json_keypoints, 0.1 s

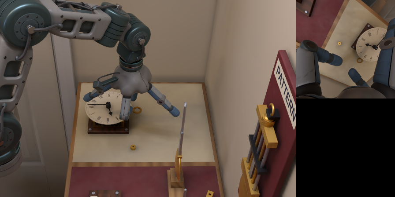R 471 231 876, 0 0 -100, -2 100 0, 26, tips 0 -23 127, 124 0 138, 0 22 127, -124 0 138. Camera 685 -618 1768, -14 70 -70, 97 22 3
{"arm": {"points": [471.7, 230.6, 996.3, 471.9, 207.9, 876.3, 471.0, 253.9, 876.4], "thumb": [0.0, -22.6, 127.5], "index": [124.2, 0.0, 138.0], "middle": [0.0, 22.5, 127.3], "ring": [-124.0, 0.0, 138.1]}}

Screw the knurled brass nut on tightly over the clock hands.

{"arm": {"points": [483.8, 208.1, 970.2, 484.6, 185.4, 850.2, 482.5, 231.3, 850.3], "thumb": [0.0, -22.7, 127.6], "index": [124.1, 0.0, 138.0], "middle": [0.0, 22.4, 127.1], "ring": [-124.6, 0.0, 138.0]}}
